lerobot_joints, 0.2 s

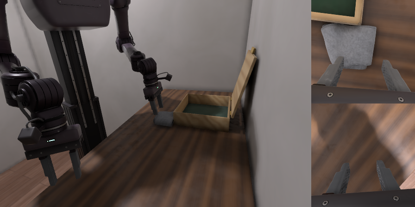R joints -18 8 2 103 -15 -77 46, 385 -271 103, 15 -9 -99, -51 -86 0, 46. L joints -29 19 -22 112 14 -73 34, 291 193 86, 14 9 -99, 34 -94 -4, 66. Torso joints 945. Base. Camera 773 -336 403, -64 68 -37, 75 66 -8
{"right_j1.pos": -17.7, "right_j2.pos": 8.1, "right_j3.pos": 2.2, "right_j4.pos": 103.4, "right_j5.pos": -14.6, "right_j6.pos": -76.9, "right_j7.pos": 46.0, "right_grip.pos": 42, "left_j1.pos": -29.5, "left_j2.pos": 18.8, "left_j3.pos": -22.1, "left_j4.pos": 111.8, "left_j5.pos": 14.5, "left_j6.pos": -72.5, "left_j7.pos": 34.0, "left_grip.pos": 60, "t1.pos": 944.9, "forward.pos": 0.0, "left.pos": 0.0, "turn_left.pos": 0.0}

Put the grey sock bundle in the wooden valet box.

{"right_j1.pos": -17.7, "right_j2.pos": 8.1, "right_j3.pos": 2.2, "right_j4.pos": 103.5, "right_j5.pos": -14.6, "right_j6.pos": -76.9, "right_j7.pos": 46.0, "right_grip.pos": 42, "left_j1.pos": -22.3, "left_j2.pos": 18.6, "left_j3.pos": -25.9, "left_j4.pos": 101.3, "left_j5.pos": 16.1, "left_j6.pos": -72.2, "left_j7.pos": 34.8, "left_grip.pos": 62, "t1.pos": 945.0, "forward.pos": 0.1, "left.pos": -0.1, "turn_left.pos": 0.0}
